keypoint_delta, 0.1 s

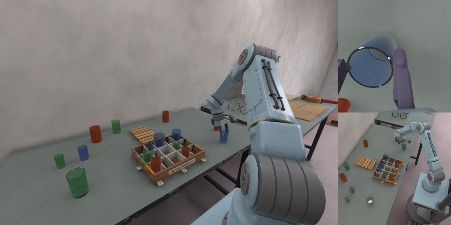R 305 413 754, 24 94 -24, -70 0 -71, 58. Base. Camera 476, 0 35 94, 100 -1 0

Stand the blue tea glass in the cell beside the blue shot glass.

R500500500472500471528500528
